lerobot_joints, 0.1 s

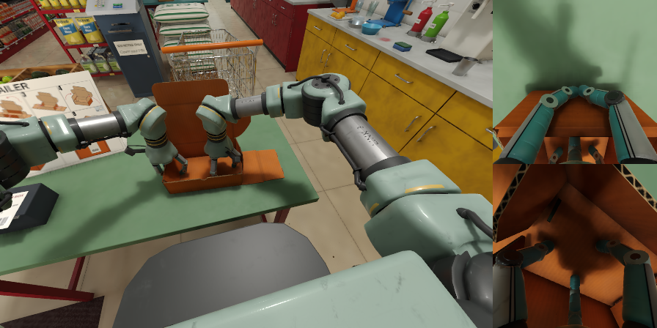R joints 89 14 -106 82 -114 87 134, 532 -36 17, 0 1 -100, 3 100 1, 73, tips 0 -44 146, 39 22 146, -39 23 146. L joints 89 26 -104 86 -121 95 56, 547 150 26, 1 8 -100, 91 41 4, 23, tips 0 14 146, 4 1 147, -35 -20 146. Torso joints 318. Base. Camera 98 -18 548, 62 -16 -77, -25 -97 0
{"right_j1.pos": 89.5, "right_j2.pos": 13.7, "right_j3.pos": -106.0, "right_j4.pos": 81.9, "right_j5.pos": -113.6, "right_j6.pos": 87.3, "right_j7.pos": 134.0, "right_grip.pos": 51, "right_thumb_x.pos": 0.0, "right_thumb_y.pos": -44.2, "right_thumb_z.pos": 146.1, "right_index_x.pos": 38.7, "right_index_y.pos": 22.2, "right_index_z.pos": 146.4, "right_middle_x.pos": -38.6, "right_middle_y.pos": 22.5, "right_middle_z.pos": 146.3, "left_j1.pos": 89.2, "left_j2.pos": 25.6, "left_j3.pos": -103.9, "left_j4.pos": 85.7, "left_j5.pos": -121.4, "left_j6.pos": 95.3, "left_j7.pos": 56.3, "left_grip.pos": 16, "left_thumb_x.pos": 0.0, "left_thumb_y.pos": 13.7, "left_thumb_z.pos": 146.4, "left_index_x.pos": 3.6, "left_index_y.pos": 1.4, "left_index_z.pos": 147.3, "left_middle_x.pos": -34.6, "left_middle_y.pos": -20.4, "left_middle_z.pos": 146.5, "t1.pos": 318.1, "forward.pos": 0.0, "left.pos": 0.0, "turn_left.pos": 0.0}

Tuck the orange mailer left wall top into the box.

{"right_j1.pos": 88.7, "right_j2.pos": 13.4, "right_j3.pos": -106.7, "right_j4.pos": 81.6, "right_j5.pos": -114.4, "right_j6.pos": 86.9, "right_j7.pos": 134.6, "right_grip.pos": 50, "right_thumb_x.pos": 0.0, "right_thumb_y.pos": -44.2, "right_thumb_z.pos": 146.0, "right_index_x.pos": 34.8, "right_index_y.pos": 24.5, "right_index_z.pos": 147.5, "right_middle_x.pos": -37.3, "right_middle_y.pos": 21.9, "right_middle_z.pos": 146.8, "left_j1.pos": 87.8, "left_j2.pos": 28.9, "left_j3.pos": -100.2, "left_j4.pos": 86.3, "left_j5.pos": -118.3, "left_j6.pos": 92.5, "left_j7.pos": 54.3, "left_grip.pos": 14, "left_thumb_x.pos": 0.0, "left_thumb_y.pos": 11.3, "left_thumb_z.pos": 145.2, "left_index_x.pos": -4.3, "left_index_y.pos": 2.4, "left_index_z.pos": 143.7, "left_middle_x.pos": -32.6, "left_middle_y.pos": -18.5, "left_middle_z.pos": 146.4, "t1.pos": 317.7, "forward.pos": 0.0, "left.pos": -0.1, "turn_left.pos": 0.0}
